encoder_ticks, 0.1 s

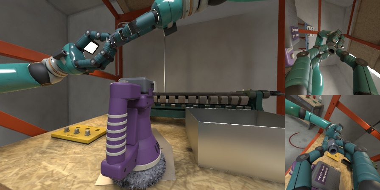R joints 100 64 -62 112 116 -30 47, 448 58 1250, 21 92 -34, 85 0 53, 19, tips 0 -19 145, 12 15 146, -12 19 146. L joints 58 57 -31 91 -6 63 -75, 457 99 1237, -18 -93 32, 16 29 94, 19, tips 0 17 145, 12 -20 147, -12 -18 146. Torso joints 478. Base. Camera 199 1 1104, 100 1 -2, 1 -100 0
3185,2774,1341,3319,3368,1706,2580,19,0,-19,145,12,15,146,-12,19,146,2704,2697,1691,3083,1985,2759,1190,19,0,17,145,12,-20,147,-12,-18,146,478,0,0,2048

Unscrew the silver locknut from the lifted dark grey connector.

3132,2754,1404,3318,3322,1677,2282,5,0,5,134,12,0,140,-12,-7,135,2750,2738,1598,3073,2072,2770,1441,4,0,11,142,12,-12,145,-12,-15,145,478,0,0,2048
